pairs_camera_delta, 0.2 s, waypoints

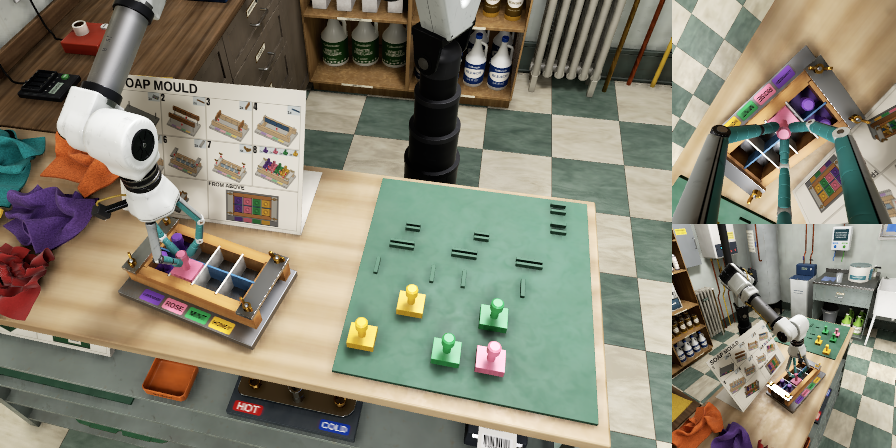R -289 58 1031, 7 62 78, 11 -78 61, 16, tips 0 -15 198, 12 8 199, -12 8 199. Base. Camera 914, -6 -64 -76

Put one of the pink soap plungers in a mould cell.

position x=+1 y=+5 z=+6 rotation rx=+0.4 ry=+0.3 rz=+0.9 grip=-14 thumb thumb_x=+0 thumb_y=+14 thumb_z=-4 index index_x=-18 index_y=-9 index_z=-7 middle middle_x=+20 middle_y=-12 middle_z=-8 | base forward=+0 left=+0 turn_left=+0.0
